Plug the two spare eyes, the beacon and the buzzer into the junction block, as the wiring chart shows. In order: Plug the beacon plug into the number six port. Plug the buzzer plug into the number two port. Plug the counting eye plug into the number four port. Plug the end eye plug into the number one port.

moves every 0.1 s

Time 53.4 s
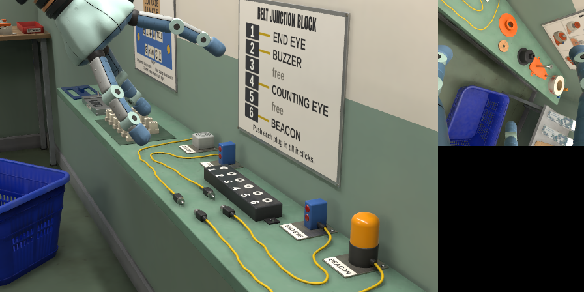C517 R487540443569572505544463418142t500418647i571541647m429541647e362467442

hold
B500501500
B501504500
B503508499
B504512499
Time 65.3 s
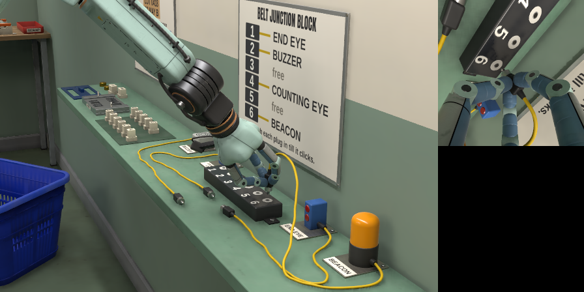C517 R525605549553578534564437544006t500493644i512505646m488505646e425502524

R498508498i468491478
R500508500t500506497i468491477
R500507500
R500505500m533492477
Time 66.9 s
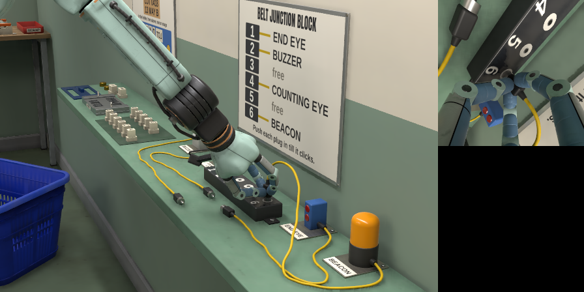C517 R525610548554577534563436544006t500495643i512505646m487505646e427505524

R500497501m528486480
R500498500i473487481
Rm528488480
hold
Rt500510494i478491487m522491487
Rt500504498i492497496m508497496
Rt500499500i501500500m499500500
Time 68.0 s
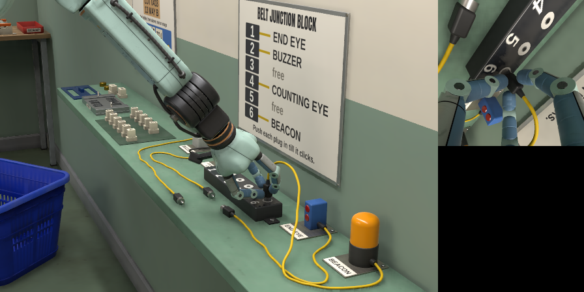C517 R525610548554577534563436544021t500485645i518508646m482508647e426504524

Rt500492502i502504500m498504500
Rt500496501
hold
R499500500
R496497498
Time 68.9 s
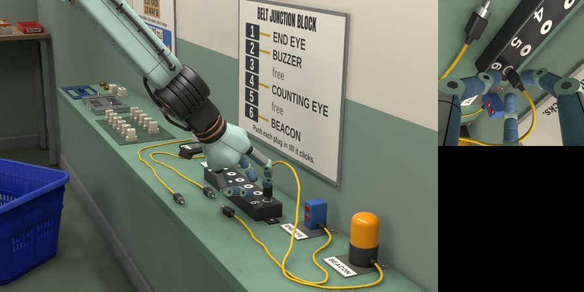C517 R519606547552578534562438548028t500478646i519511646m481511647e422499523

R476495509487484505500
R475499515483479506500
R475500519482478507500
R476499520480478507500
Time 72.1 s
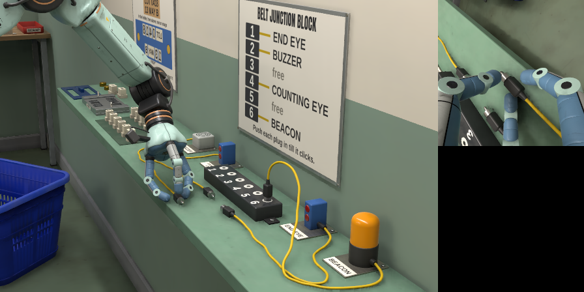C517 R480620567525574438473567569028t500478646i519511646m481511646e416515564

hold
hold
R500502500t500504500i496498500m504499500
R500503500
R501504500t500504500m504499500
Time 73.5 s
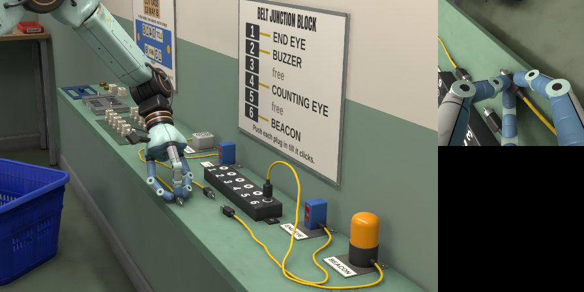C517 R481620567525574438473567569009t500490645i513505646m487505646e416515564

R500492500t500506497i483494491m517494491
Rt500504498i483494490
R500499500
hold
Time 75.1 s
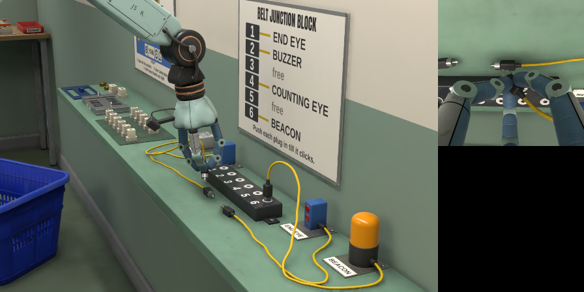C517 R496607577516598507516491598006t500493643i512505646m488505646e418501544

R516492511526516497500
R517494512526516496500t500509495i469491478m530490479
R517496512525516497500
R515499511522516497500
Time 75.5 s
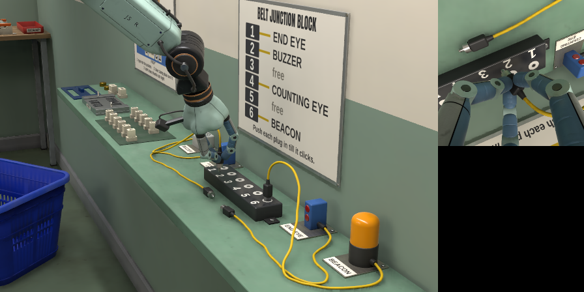C517 R503604584526589537538455581006t500493643i512505646m488505646e419499538

R513501510518514497500
R510501508514511498500t500508496
R507501506510508499500m531491478
R504501503505504500500
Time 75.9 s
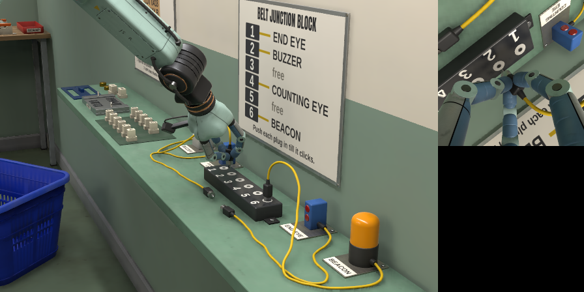C517 R508604587535581547548441565006t500493644i512505646m488505646e420501537

hold
Rt500507496
hold
R500501500501500499500i468492477
R500504500503500498500t500506497
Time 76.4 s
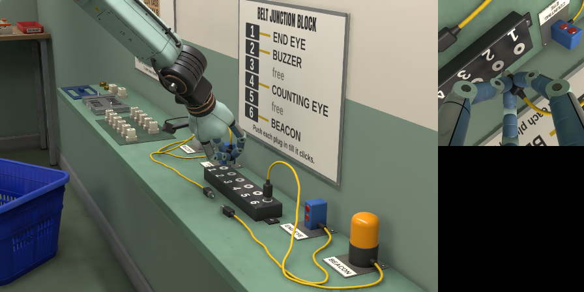C517 R508604587535580548548441565006t500493644i512505646m488505646e421501537

R501506499505500497500
R501507498
R501507499
R500507500t500505498
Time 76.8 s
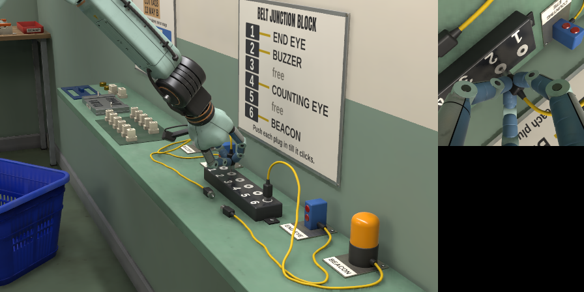C517 R508607586537577552546436562006t500493644i512505646m488505646e422502536

R500507500
R500506500
Rt500504498
Rm532491477
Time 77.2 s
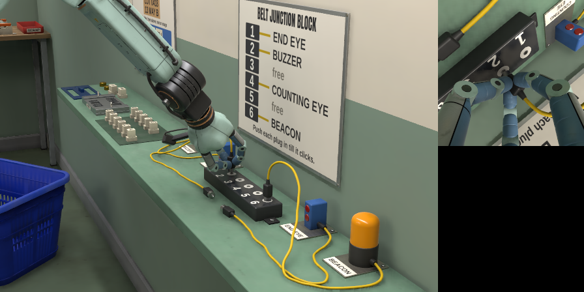C517 R508609586538577552546436562006t500493644i512505646m488506646e423503536

Ri467492476
hold
R500506501t500503499
R500509501
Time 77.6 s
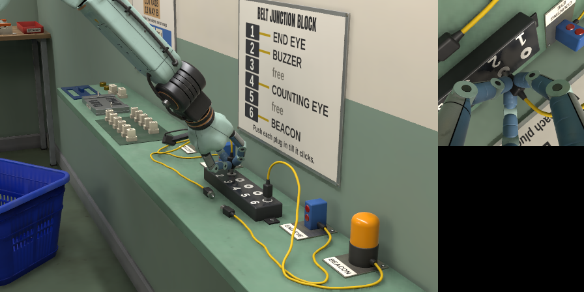C517 R508609586538577552546436562006t500494644i512506646m488506646e423503537

R499511501500500500500t500502499m532491477
R499513501
R500512501
R500507501
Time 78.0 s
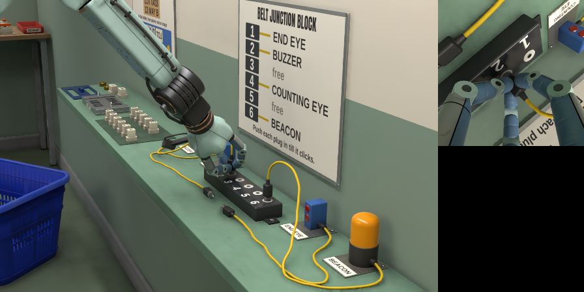C517 R508611586539576552545435561006t500494643i512507646m488507645e424504537

R500502501t500513491i474485481m526485481
R500497501
R500497501
Ri473488481
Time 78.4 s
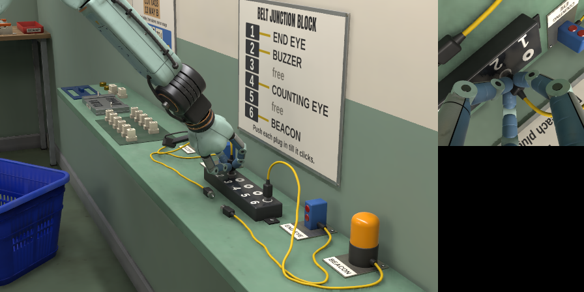C517 R508610586538577552546436562006t500494643i512504646m487505645e423504537

Rm527488481
Rm527488482
Rt500510494i479491487m521491487
Rt500504498i492497496m508497496
Rt500499500i501501500m499500500
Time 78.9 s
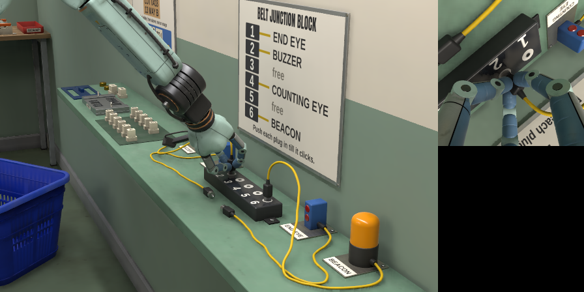C517 R508610586538577552546436562007t500493643i513505646m487505646e423504537

R499499500t500497500i502502500m497502500
Rt500495500i504502500m496502500
Rt500486502i508506500m493506500
Ri506506500m493506500
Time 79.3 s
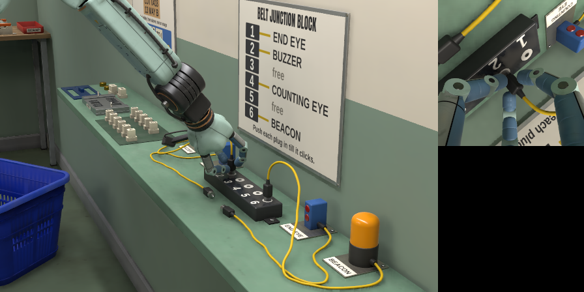C517 R508610587538577552546436562023t500483645i519508646m481509646e423503537

Rt500491502m497504500
Rt500496501
Rt500498501m501501501
Ri500500501
hold
R499499499
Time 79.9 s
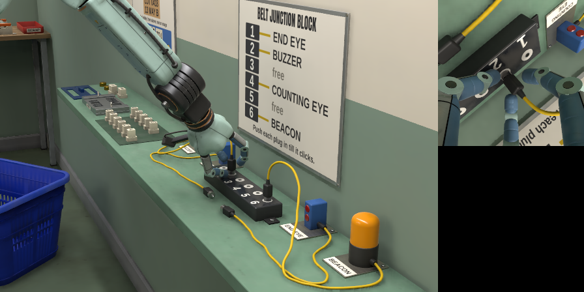C517 R508610586538577552546436562032t500477646i521512647m479512647e423504537

R497497496
R495494493500499500500
R492490490498497500500
R490488488495494499500
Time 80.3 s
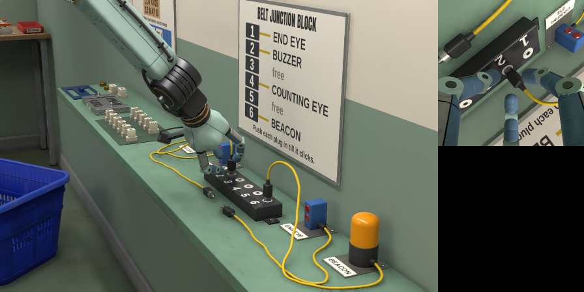C517 R505606583537578551543437564032t500476646i521512647m479512647e421500535

R489491491490488498500
R491495495485482497500
R492498498481479497500
R492498500479477496500
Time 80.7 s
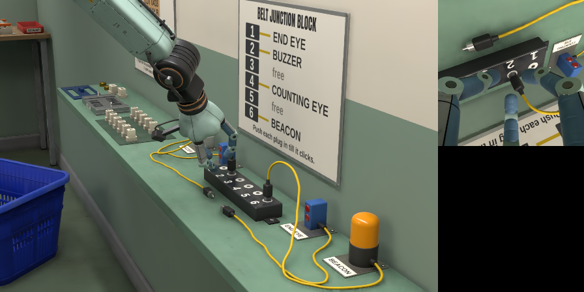C517 R501605581528587540519454587032t500477646i521512647m479512647e418497535

R491498501478476496500
R491499502477477496500
R491499503476478496500
R491498503475478496500
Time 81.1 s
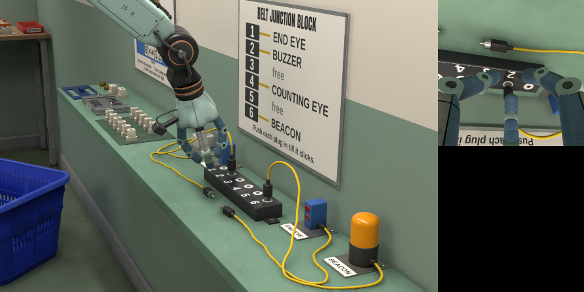C517 R497604581523596517484487598032t500477646i521512647m479512647e416497541

R490499504475479495500
R490499504475480495500
R489500504475480494500
R488500505475480493500
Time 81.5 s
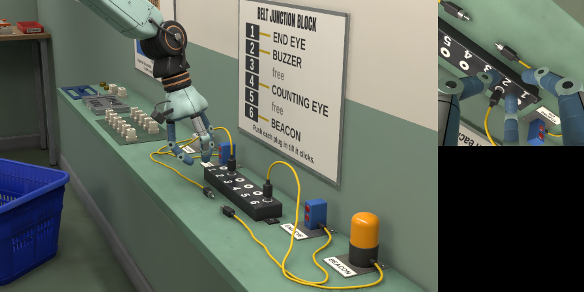C517 R492604581531594489455525586032t500477646i521512647m479512647e412497549

R487501505475480492500
R487501504475481492500
R488501503477483492500
R490501503480485493500
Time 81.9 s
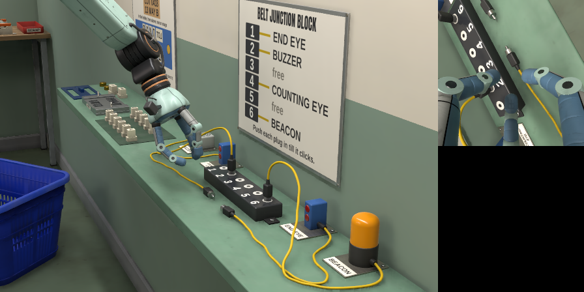C517 R487604582548582468440557556032t500477646i521512647m479512647e407498557

R492501503485488494500
R494501502489492496500
R496501501494496498500
hold
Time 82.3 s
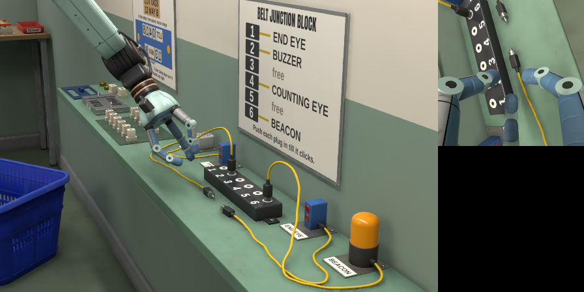C517 R485604583555575463438566542032t500477646i521512647m479512647e405499560

hold
R505506495
R511513491
R514517490
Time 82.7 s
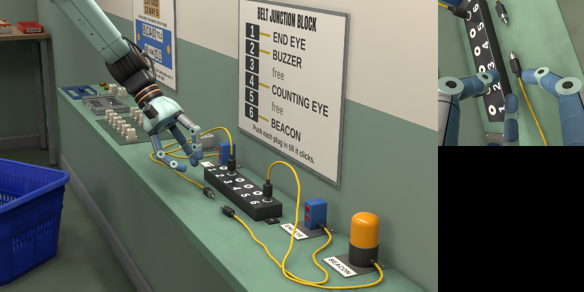C517 R488607580555575463438567542032t500477646i521512647m479512647e407501560

R515519489
R515519488
R514519489500500499500
R510516492
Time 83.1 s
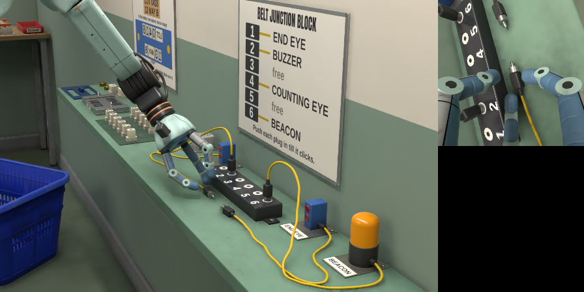C517 R495616576555574463438567542032t500477646i521512647m479512647e413507560

R507513495
R504510497
R502507499
hold
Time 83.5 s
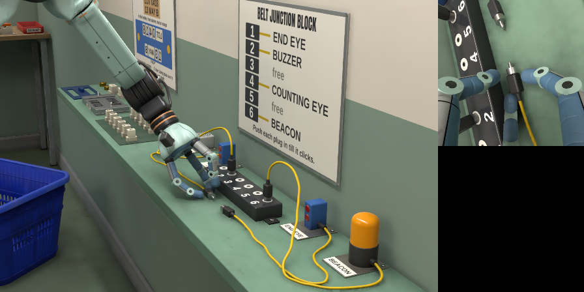C517 R496619575556574463439567542031t500477646i521511647m480511646e415510561

Ri500501500m499501500
hold
Ri500502500
R501501499t500505500i495499500m504499500
R501503499
R502504499t500505500i495498500m504499500
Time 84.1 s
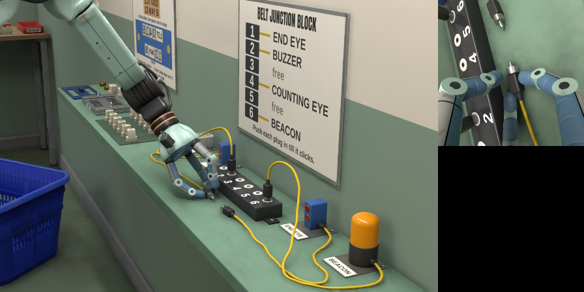C517 R497620575556574463439567542022t500481646i517508646m483509646e416510561

R502505499t500505500i496499500m503499500
R502505498t500505500i500502500m499502501
Rt500505500m498503501
Rt500505500
Rt500502499i496500500m503501500
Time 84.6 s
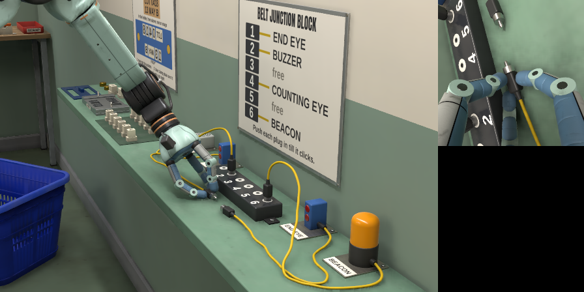C517 R497620574556574463439567542016t500486647i516506645m484507645e416511561

Rt500504497i493498498m507499498
hold
Rt500505498i492498498m508499498
Rt500506498i491498497m508498498
R501501499t500507497i490498496m509498497
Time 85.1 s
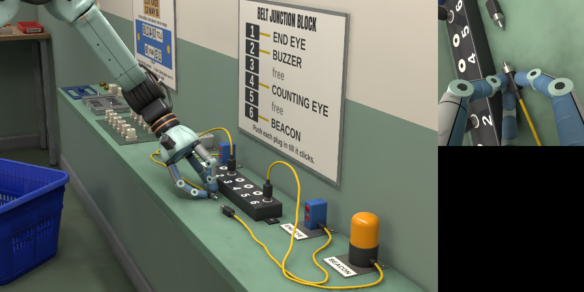C517 R497621574556574463439567542014t500487646i514505646m485506645e416511561

R501495499i489497495m510497496
R500489499t500507496i488496494m511497495
R500491500i487495493m512496494
Ri486495493m513496494
